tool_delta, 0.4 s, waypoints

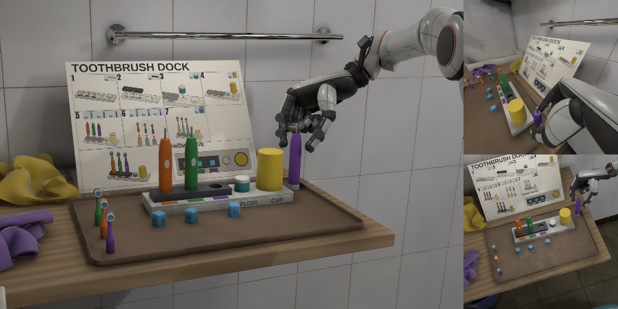R 152 278 1171, -28 82 -50, -87 0 49, 22, tips 21 36 176, 22 97 178, 9 62 105, -14 57 94, -30 55 84. Camera 1190, 1 26 97, 100 -3 0

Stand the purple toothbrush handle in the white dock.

R500500500500500500490t500506500i500490499m500500500r500500500l500500500
